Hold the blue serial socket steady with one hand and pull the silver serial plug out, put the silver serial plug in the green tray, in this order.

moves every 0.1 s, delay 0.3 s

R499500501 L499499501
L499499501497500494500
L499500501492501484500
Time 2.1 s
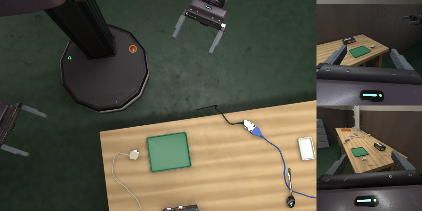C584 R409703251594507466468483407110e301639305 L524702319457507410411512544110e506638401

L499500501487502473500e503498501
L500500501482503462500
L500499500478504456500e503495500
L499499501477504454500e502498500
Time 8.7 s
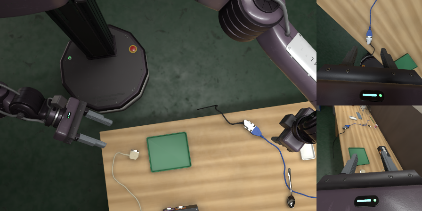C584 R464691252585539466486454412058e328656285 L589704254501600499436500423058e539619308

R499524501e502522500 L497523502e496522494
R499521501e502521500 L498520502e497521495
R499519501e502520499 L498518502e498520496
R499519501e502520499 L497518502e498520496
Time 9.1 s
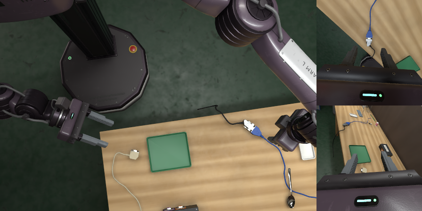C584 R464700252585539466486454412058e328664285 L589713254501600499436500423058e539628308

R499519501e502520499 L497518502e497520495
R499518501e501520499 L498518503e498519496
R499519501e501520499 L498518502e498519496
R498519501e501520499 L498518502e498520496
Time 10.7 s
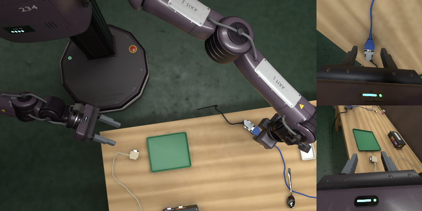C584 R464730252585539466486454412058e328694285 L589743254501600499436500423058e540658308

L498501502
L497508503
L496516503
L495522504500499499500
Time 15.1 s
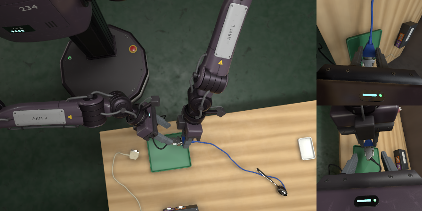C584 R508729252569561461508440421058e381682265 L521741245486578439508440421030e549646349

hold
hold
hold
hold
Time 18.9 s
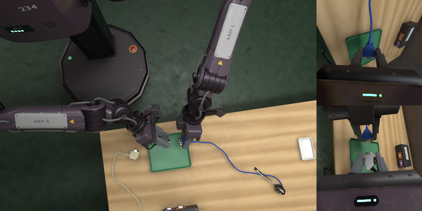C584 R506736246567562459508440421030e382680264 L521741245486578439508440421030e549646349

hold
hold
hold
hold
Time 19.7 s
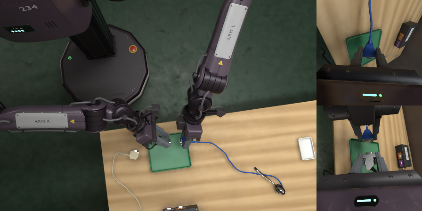C584 R506736246567562459508440421030e382680264 L521741245486578439508440421030e549646349

hold
hold
hold
hold
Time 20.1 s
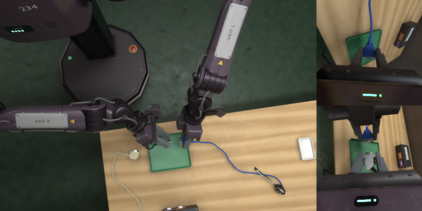C584 R506736247567562459508440421030e382680264 L521741245486578439508440421030e549646349

hold
hold
hold
R499500499502501499500 L509499503502503498500
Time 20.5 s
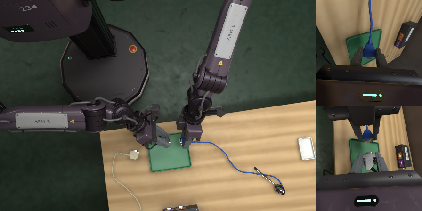C584 R506736247567562459508440421030e382680264 L521741245486578439508440421030e549646349

R500502496505503497500 L520500505505506497500
R501504494508505495500 L532500506508509495500
R502505494510506494500 L540501507510512493500
R501504493511507494500 L545501508510513492500
R501504494511507494500 L546501509511513492500
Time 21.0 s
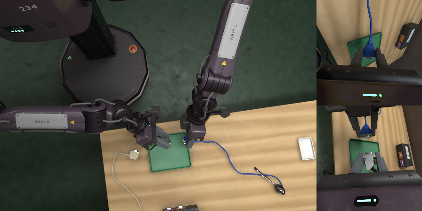C584 R507737245567563461504444417030e382682265 L527741246485582444502444417030e549645349

R501504493511507494500 L546501509511512492500
R502504493510507494500 L545501508511512492500
R502504493510507494500 L545501509511513492500
R501505493511507494500 L545500509511513492500
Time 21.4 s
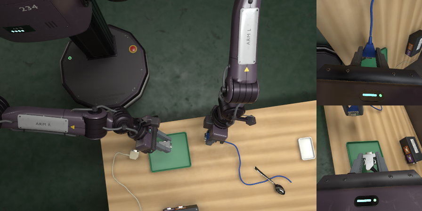C584 R508740242569563464491459409030e382685268 L547742249486591460479458412030e549651345

R501506493511506494500 L545500509511513492500
R502507494510506493500 L545502508511513492500
R502508494510507494500 L541507508511512492500
R502510494510507494500 L535513507510512492500
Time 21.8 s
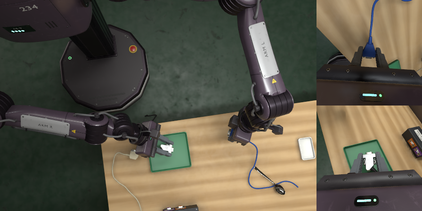C584 R509742238571563467478476406030e383689270 L568743252490597478458476412030e547660333

R503513495509506495500 L524519506508510493500
R503517496507505496500 L513523504506507494500
R503514498504503497500 L506520503504504495500
R501510500502501498524 L501513503502502497524
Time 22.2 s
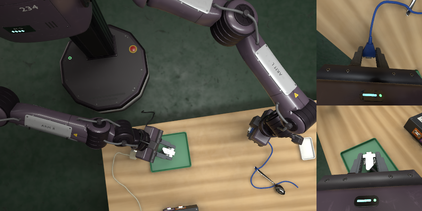C584 R511747235573561470467493406030e386691274 L585747255497600494441493419030e541662314

R500504501501500499500 L498506503
hold
L497499502
hold
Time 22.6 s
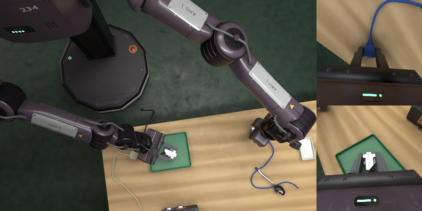C584 R512753234575560471463500407031e389692276 L587756256501600499436500423030e537664307

hold
hold
hold
hold
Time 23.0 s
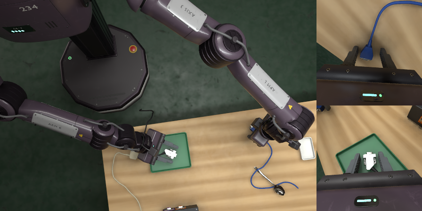C584 R512753234575560471463500407055e389692276 L588756256501600499437500423054e537664307

hold
hold
hold
hold
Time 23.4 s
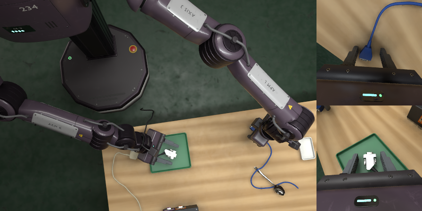C584 R512753234574560471463500407054e389692276 L588756256502600499437500423054e537664307

hold
hold
hold
hold
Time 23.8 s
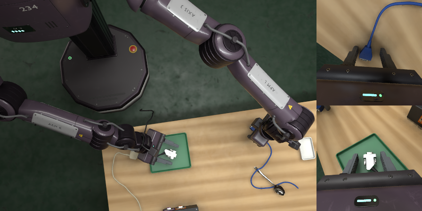C584 R512753234574560471463500407054e389692276 L588756256502600499437500423054e537664307

R497493502 L497490502
R494486503 L497480501
R492477503 L498468498497500497500
R490472505500500500500e487500495 L498461492494500494500
R489469505e486500495 L500463486492501491500
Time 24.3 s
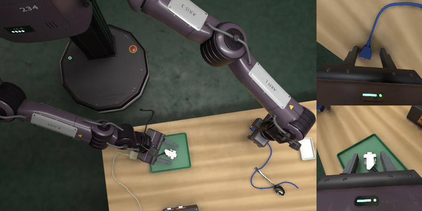C584 R511751234574560471463500407054e387692275 L588752255502600499436500423054e539663309

R488470506 L500470479490501489476
R487469505 L501475476489501487500e507492518
R485469506 L501477476489502487500
R482469509 L500477476488502488500
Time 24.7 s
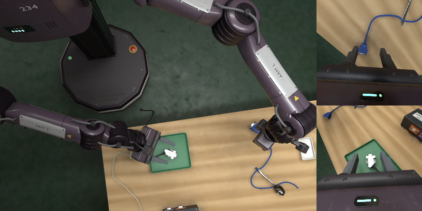C584 R507738236574560470463500407054e379692272 L588737249514598487436500423054e545659323

R480469510 L501477477488501487500
R479469510 L501477477488501487500
R478470510e486500499 L501477477488501487500
R478470510e487501500 L501476477489501487500
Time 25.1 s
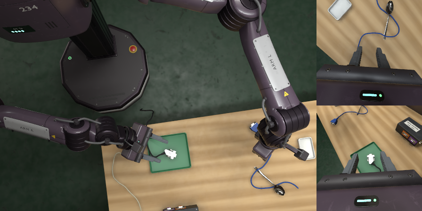C584 R500725239574560470463500407054e371691270 L589728238533590471434499425030e547656330

R478470511 L501476476489502487500
R478470511 L501476477488502487500
R479471511 L501477479489501488500
R483477509 L500480483491501490500
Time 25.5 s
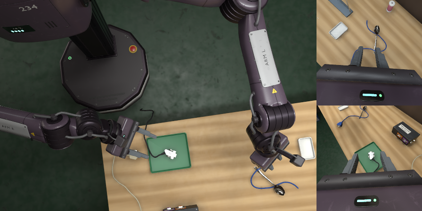C584 R490711244574560470463500407054e363691269 L590718227548576456432500426030e548654333

R488483507 L499485487493501493500
R493491503 L499492494496500496500
hold
R499499501
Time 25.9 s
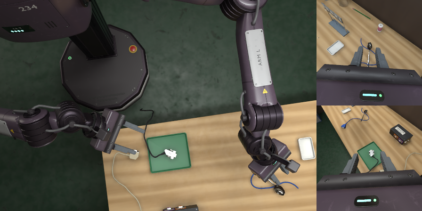C584 R483701247574560470463500407054e360690268 L591710219557561446431500427030e548654334

L499499501
hold
hold
hold
R499499502 L498498501
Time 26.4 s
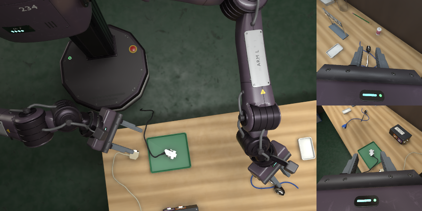C584 R483701247574560471463500407054e360690268 L591709218558560445432500427030e548655334

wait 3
R499501501 L499500501
R499506501e502508501 L499505501e500508497
R498513501e503516500 L498513501e500515497
R499519500e502521499 L499519501e500522498
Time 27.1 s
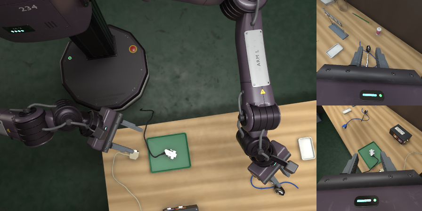C584 R483701248574560471463500407054e360690268 L591709218558560445432500427030e548655334

R499523500e500522500 L499523501e499525498
R499526501e499522501 L499526501e499525497
R499524501e500521501 L499523501e499523497
R498520501e501520500 L498519501e499522497
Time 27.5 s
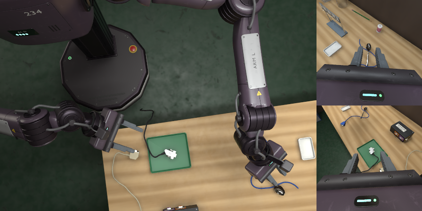C584 R483709247574560471463500407054e360698269 L591718218558560445432500427030e548663334

R498518501e502520499 L498517501e499522498
R499520501e502521499 L499519501e499523498
R499520501e502521500 L499520501e499523498
R499520501e502520500 L499520501e499522498
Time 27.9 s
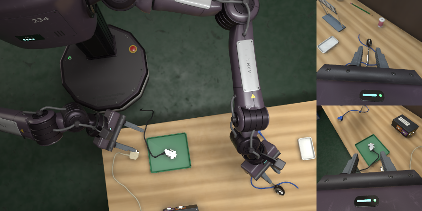C584 R482719248574560471463500407054e359708269 L590728218558560445432500427030e548672334

R499519501e502519499 L499518501e499521498
R499518501e502519499 L499517501e500522498
R499515501e503519498 L499514501e500521498
R499509501e504514498 L498509501e500516498
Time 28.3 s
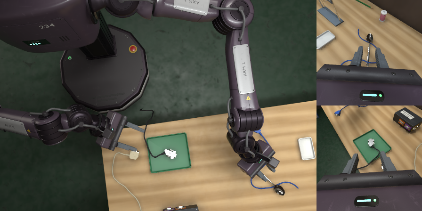C584 R483729248574560471463500407054e359717269 L591737218558560445432500427030e548681334

hold
hold
hold
hold
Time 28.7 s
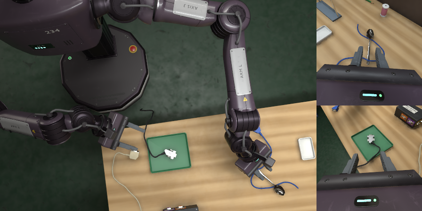C584 R483733247574560471463500407054e360723268 L590742218558560445432500427030e548687334

hold
L502504498
L505509496500501500500
L506514494
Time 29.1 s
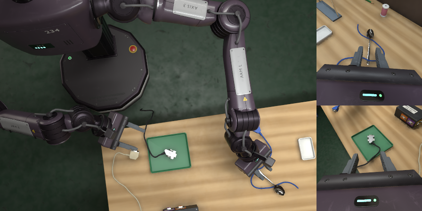C584 R483733248574560471463500407054e360723268 L591742218558560445432500427030e548687334

L508516493
L507517492
L507515493
L505511495
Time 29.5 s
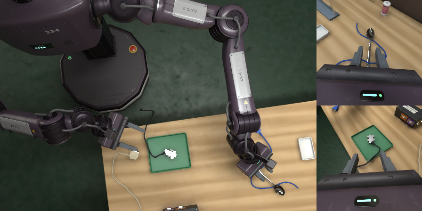C584 R483733248574560471463500407054e360723268 L594748215558560445431500428030e547690330

L503507498
L501502500
hold
L499499500500500500470
